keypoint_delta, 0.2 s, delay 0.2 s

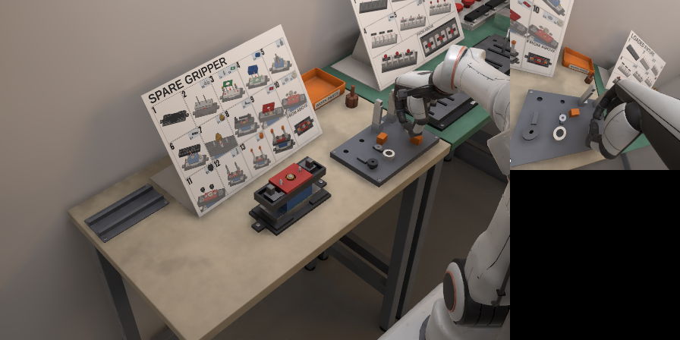R 335 874 1114, -2 100 5, -20 -5 98, 1, tips 24 49 155, 26 80 157, 9 62 95, -14 59 85, -30 57 77. Base. Camera 942, -3 67 74, 100 4 0

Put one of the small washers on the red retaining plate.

R500465500499500505501501496t500503499i500497499m500501500r500500499l501500500 B500500500
